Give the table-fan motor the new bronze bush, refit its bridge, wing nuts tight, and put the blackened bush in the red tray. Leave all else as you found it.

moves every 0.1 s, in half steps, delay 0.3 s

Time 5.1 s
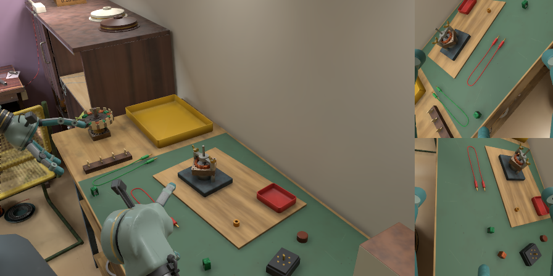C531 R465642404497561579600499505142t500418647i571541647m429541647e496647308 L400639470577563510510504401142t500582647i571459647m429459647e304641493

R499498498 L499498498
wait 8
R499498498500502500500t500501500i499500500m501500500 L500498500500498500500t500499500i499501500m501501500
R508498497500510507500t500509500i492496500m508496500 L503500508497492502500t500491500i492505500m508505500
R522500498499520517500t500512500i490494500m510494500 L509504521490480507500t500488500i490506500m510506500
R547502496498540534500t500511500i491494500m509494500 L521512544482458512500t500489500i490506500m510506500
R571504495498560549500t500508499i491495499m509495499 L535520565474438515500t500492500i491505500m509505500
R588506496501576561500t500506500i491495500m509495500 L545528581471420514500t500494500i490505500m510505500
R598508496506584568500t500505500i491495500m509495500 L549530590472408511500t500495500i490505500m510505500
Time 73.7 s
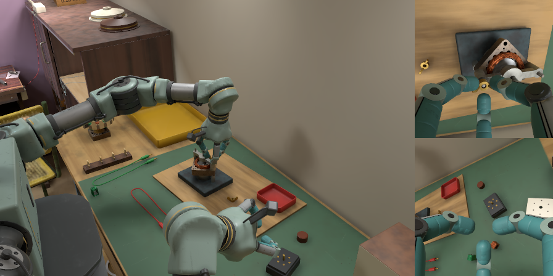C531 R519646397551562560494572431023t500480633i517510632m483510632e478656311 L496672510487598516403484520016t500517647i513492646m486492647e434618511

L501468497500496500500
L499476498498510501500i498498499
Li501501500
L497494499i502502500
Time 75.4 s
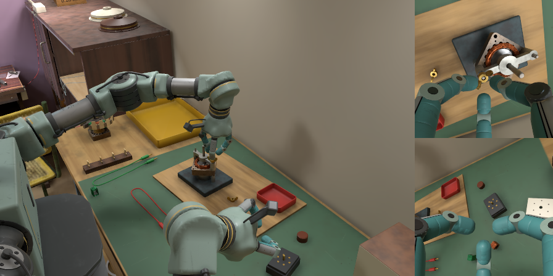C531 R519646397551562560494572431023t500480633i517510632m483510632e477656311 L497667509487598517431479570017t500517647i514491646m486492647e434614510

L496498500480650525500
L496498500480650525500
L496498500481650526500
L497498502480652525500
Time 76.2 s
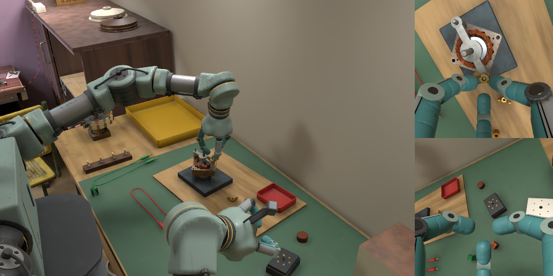C531 R519646397551562560494572431023t500480633i517510632m483510632e477656311 L497667509487598517582501557017t500517647i514491646m486492647e434609508

L497498499480650525500
L496498500480652525500
L496498500480652525500
L496498500480652525500
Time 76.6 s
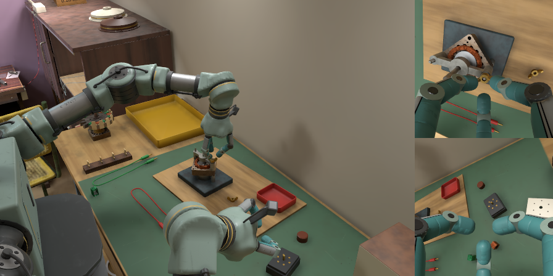C531 R519646397551562560494572431023t500480633i517510632m483510632e477656311 L497667509487598516596517476017t500517647i514491646m486492647e434607507

L497498502480650525500
L496498500480648525500
L495506503484632522500
L495516503488606518500
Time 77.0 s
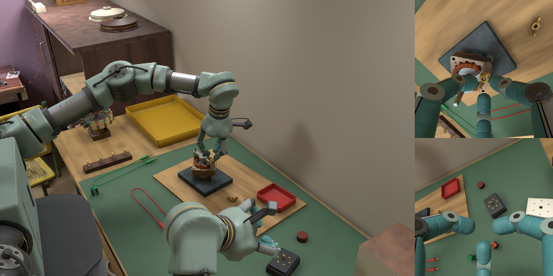C531 R519646397551562560494572431023t500480633i517510632m483510632e477656311 L497667509487598516542520411017t500517647i514491646m486492647e434605507

L493522504494548509500
L492524505501486497500
L493518504509424487500e503526508
L494510502516384480500i500501500e502524506
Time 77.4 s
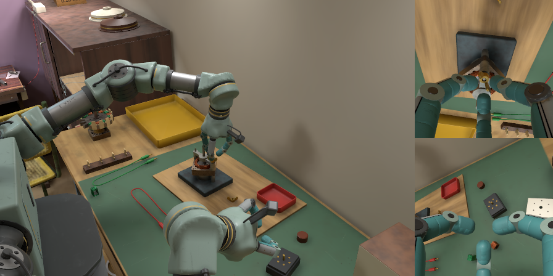C531 R519646397551562560494572431023t500480633i517510632m483510632e477656311 L497668509487598517467512406017t500517647i514491646m486492647e434604506

L496504500518362476500m499501500
L496500498520352475500m498503500
L496498498519350474500
L496498498519348474500m498504499
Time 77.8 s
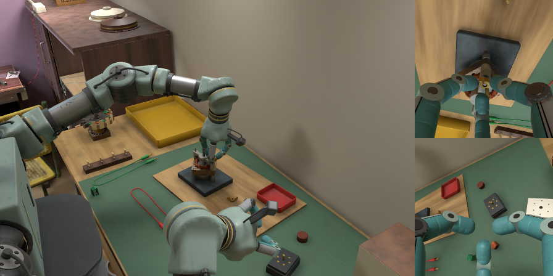C531 R519646397551562560494572431023t500480633i517510632m483510632e477656311 L496672510487598516490515402018t500517647i515491646m487489647e433607508

L497498499519348474500m498505499
L497498499519348474500
L497498499519348474500m497506500
L497498499521348474500
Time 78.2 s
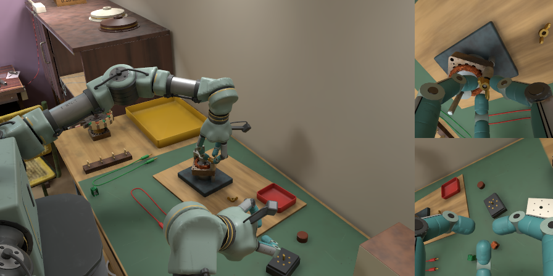C531 R519646397551562560494572431023t500480633i517510632m483510632e478656311 L496672510487598517568521429018t500517647i515492646m487489647e433608509

L497498499521348474500
L499498498521348474500m498505500
L499498498519348474500m498505500e507522500
L498498501519348474500
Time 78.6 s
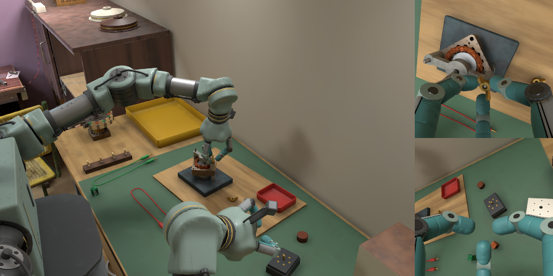C531 R519646397551562560494572431023t500480633i517510632m483510632e477656311 L496672510487598516599512507018t500517647i515492646m486491646e433610510

L497498502519348474500
L497498502521348474500
L497496502521348474500
L497496502521346474500m498502500
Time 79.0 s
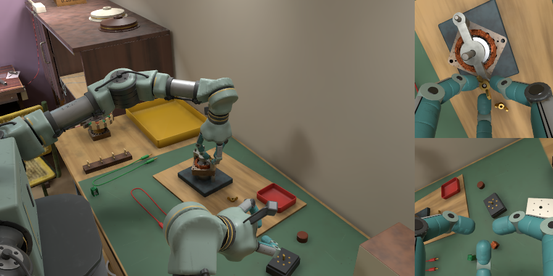C531 R519646397551562560494572431023t500480633i517510632m483510632e477656311 L496672510487598516552493585017t500517647i515492646m486493646e433613511

L498496504520348473500m499502500
L498498504519348474500
L498496504519348474500
L497496502519350474500e508528497
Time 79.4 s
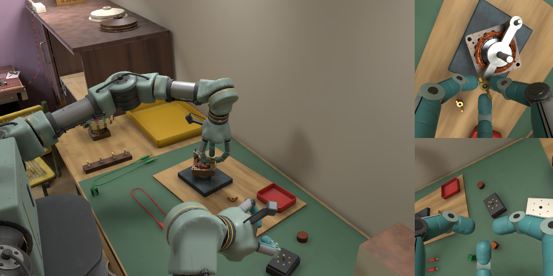C531 R519646397551562560494572431023t500480633i517510632m483510632e478656311 L496672510487598517469480593018t500517647i515492646m484493647e434615511

L496492500518364476500m500503500
L496486498514388481500m501503499
L498476497508436490500
L500468496502482496500m502503499
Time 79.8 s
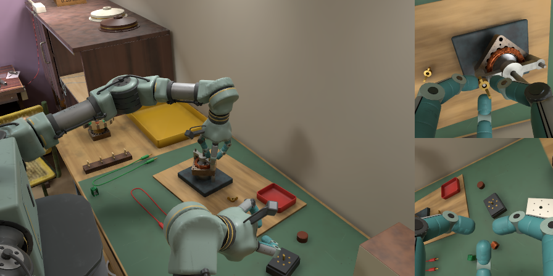C531 R519646397551562560494572431023t500480633i517510632m483510632e478656311 L496672510487598516412481544018t500517647i515492646m484492647e434617511

L500472496500508500500m502503499
L498482497m501500500
Lm501498500
hold
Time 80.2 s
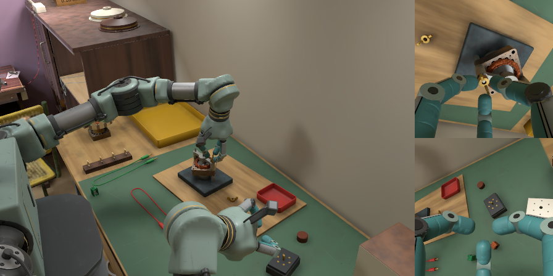C531 R519646397551562560494572431023t500480633i517510632m483510632e478656311 L497669510487598516401487499018t500517647i515492646m484493647e434618511

Lm500498500
L496498500
L496498500497518502500
L494498499490550507500
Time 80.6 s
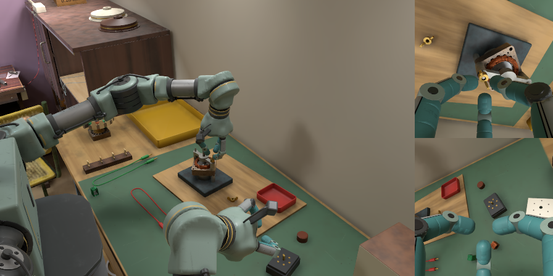C531 R519646397551562560494572431023t500480633i517510632m483510632e478656311 L497667509487598517401487504017t500517647i515492646m486492647e434616510

L494498499485588510500
L493498497479618511500
L491498497477638512500
L491498497477646512500
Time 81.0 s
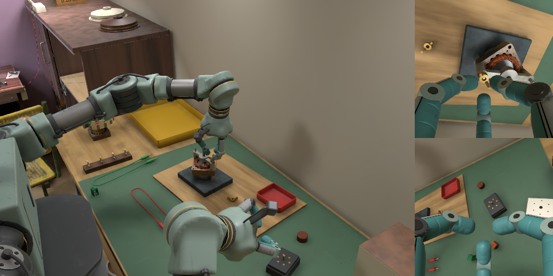C531 R519646397551562560494572431023t500480633i517510632m483510632e478656311 L497667509488598516403485519017t500517647i515492646m486492647e434616510

L492498495479652511500
L493496497479652509500
L492496495480652506500
L492496495482652505500
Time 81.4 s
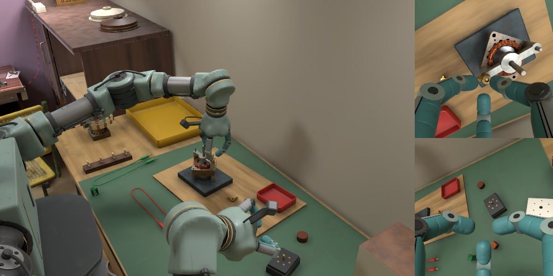C531 R519646397551562560494572431023t500480633i517510632m483510632e478656311 L496667508491599511445486582017t500517647i515492646m486492647e432614513

L492498495484654501500
L493498497486654500500
L492502495487646499500
L493508497491634497500
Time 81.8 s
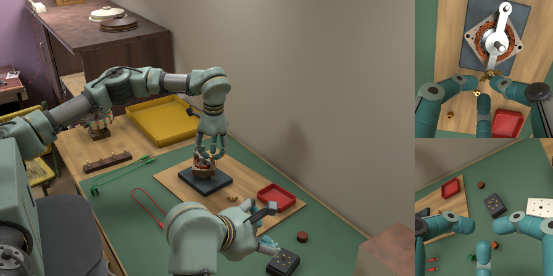C531 R519646397551562560494572431023t500480633i517510632m483510632e478656311 L496667507496600505537497593017t500517647i515492646m486492647e428612517

L493516497493604497500
L494524499496564498500
L496524500
L496516500
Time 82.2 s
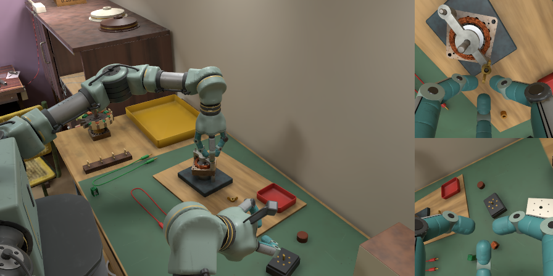C531 R519646397551562560494572431023t500480633i517510632m483510632e478656311 L495668506499600501588500547017t500517647i515492646m486492647e426611519

hold
hold
hold
Lt500495500i496502500m504503500
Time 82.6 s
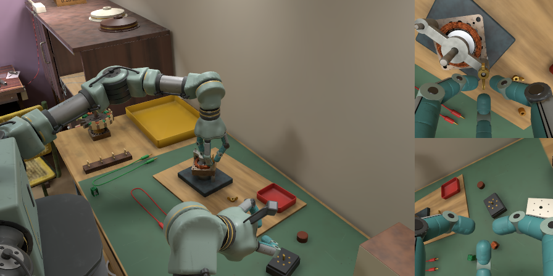C531 R519646397551562560494572431023t500480633i517510632m483510632e478656311 L495672506500600500596500529017t500517647i515492646m486492647e426613520

hold
Lt500495500i496502500m504503500
Lt500495500i496502500m505502500
Lt500495500i496502500m505502500
Lt500495500i496503500m505502500
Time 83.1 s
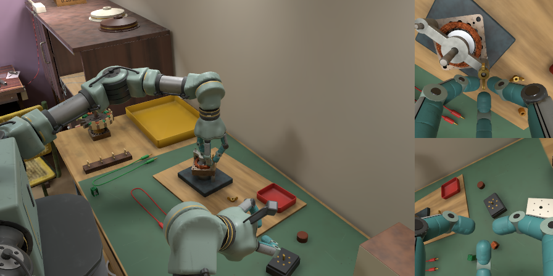C531 R519646397551562560494572431023t500480633i517510632m483510632e478656311 L495672506500600500596500529010t500513647i512493647m489494647e425613520

Lt500500499i496503500m505503500
Lt500496498i497502498m503502498
Lt500492495i492505494m508505494
Lt500487494i487508491m512507491
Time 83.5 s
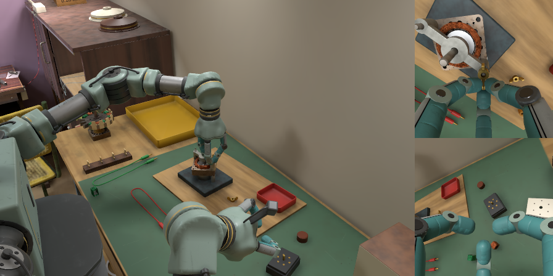C531 R519646397551562560494572431023t500480633i517510632m483510632e478656311 L495672506500600500596500529002t500509648i509495647m493496647e426613520

L498498501500486500500t500488494i487508491e505512497
L503498501500464500500
L506498501500440500500
L508496502500424500500
L509496503499414498500i488509491
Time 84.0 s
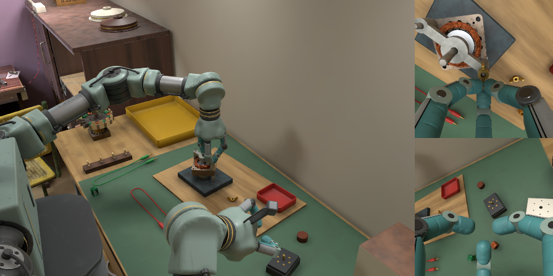C531 R519646397551562560494572431023t500480633i517510632m483510632e477656311 L495672506500600500594500533000t500507646i507495646m496497645e426614520

L510498505500410500500
L509498506500408500500
L507498507500406500500
L507496507502406499500
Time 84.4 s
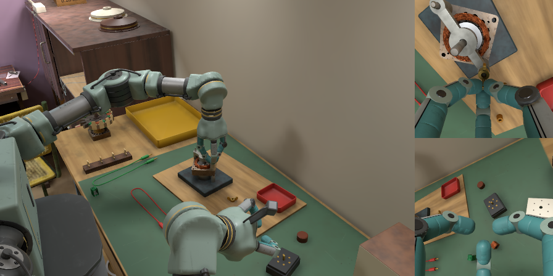C531 R519646397551562560494572431023t500480633i517510632m483510632e477656311 L497672506500600500573500569000t500507646i507495646m496497645e427616519

L507496510500406500500
L505496511500406500500
L503498512500408500500
L500498512500408500500i488510492m509507494
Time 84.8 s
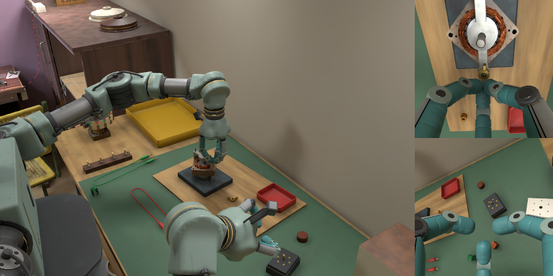C531 R519646397551562560494572431023t500480633i517510632m483510632e477656311 L499672507500600500535500594000t500507646i507495646m496496645e429617518

L499498513500408500500
L498494511500416500500
L497488509500434500500
L498478504500458500500
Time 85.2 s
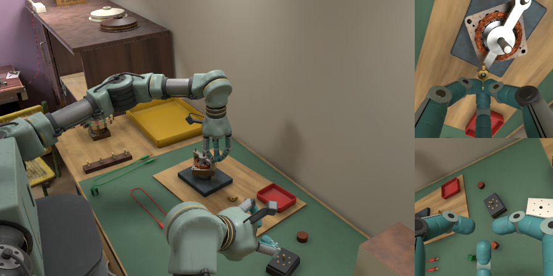C531 R519646397551562560494572431023t500480633i517510632m483510632e478656311 L500672509500600500483500599000t500507646i507495646m496497645e430618517

L497472495
L498476478500498500500
L495490451502510499500
L496506419502520499500
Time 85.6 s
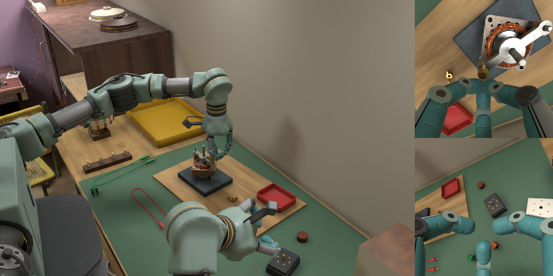C531 R519646397551562560494572431023t500480633i517510632m483510632e477656311 L500670511500600500445500584000t500507646i508495646m496497645e430618517

L494518392500526500500
L496534379500532500500e528532470
L496550379500536500500i488511491m508506494
L495572403499536498500
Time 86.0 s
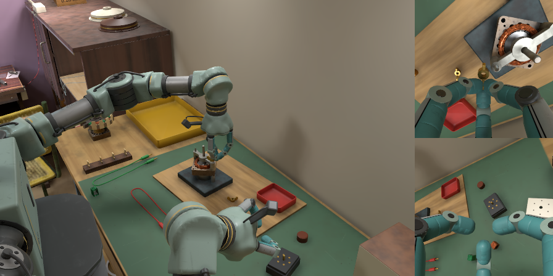C531 R519646397551562560494572431023t500480633i517510632m483510632e477656311 L500668504500600500447500585000t500507646i508495646m496497645e430617516

L495590441499534498500
L495592474499526498500
L496576493500518500500
L494554499
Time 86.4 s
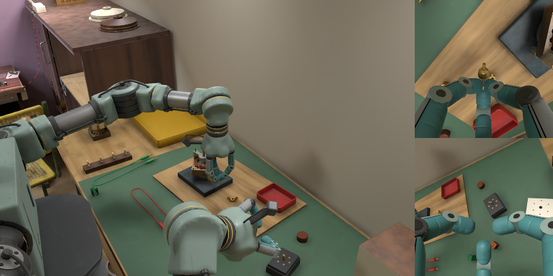C531 R519646397551562560494572431023t500480633i517510632m483510632e477656311 L500676485500600501464499593000t500507646i508495646m496497645e435622512

L496538500
L497524499500502500500t501489494i487511491m508505495
L498514501
hold
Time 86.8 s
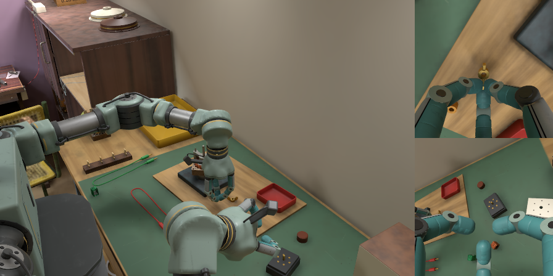C531 R519646397551562560494572431023t500480633i517510632m483510632e478656311 L500689482500600501475499597000t500507646i508495646m496497645e435631511

hold
hold
hold
L496506500
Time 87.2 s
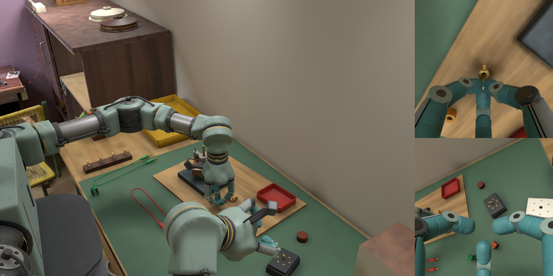C531 R519646397551562560494572431023t500480633i517510632m483510632e477656311 L500693482500600501476499597000t500507646i508495646m496497645e435633511

L497512499501500502500t501489494m507505496
L497518499
L498516501
hold
hold
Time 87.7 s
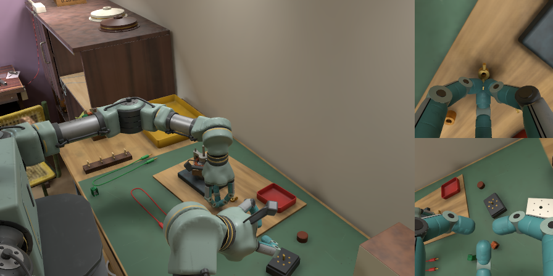C531 R519646397551562560494572431023t500480633i517510632m483510632e478656311 L500694482499600501476499597000t500507646i508495646m496497646e435634511

L497500499
hold
hold
hold
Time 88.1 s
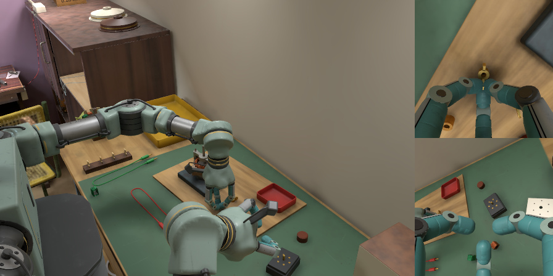C531 R519646397551562560494572431023t500480633i517510632m483510632e478656311 L500696482499600501476499597000t500507646i508495646m496497646e436635510

Lt501492496i490508493m505504497
Lt500497499i497503498m502501499
Lt500501500i501500500m499500500
L497498502t500502500i502499500m498499500
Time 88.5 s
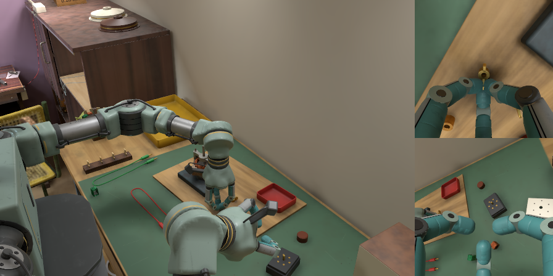C531 R519646397551562560494572431023t500480633i517510632m483510632e478656311 L500696482499600501476499597000t500507646i508495646m496497646e436635510

Lt500503500i503499500m497498500
Lt500504500i504498500m496498500
Lt500513499i511494500m488494500
Lt500519499i517490500m482490500
